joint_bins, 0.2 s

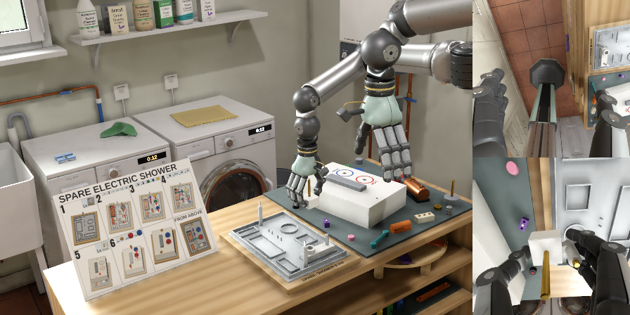R joints 82 78 -100 100 -72 -5 97, 436 -486 128, 2 1 -100, 97 26 2, 60, tips 0 -37 145, 23 30 146, 0 41 147, -23 30 146. L joints 137 3 -116 94 -64 45 -89, 485 -28 438, 0 0 -100, 0 -100 0, 126, tips 0 76 145, 23 -74 147, 0 -74 147, -23 -74 147. Torso joints 910. Base. Camera 1073 896 903, -27 -88 -38, -95 31 -6

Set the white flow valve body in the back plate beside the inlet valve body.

126 104 126 123 133 124 151 90 128 129 128 128 128 128 128 127 128 128 128 128 128 128 128 128 128 128 128 255 128 128 128 128 128 128 128 128 128 128 128 128 128 128 128 128
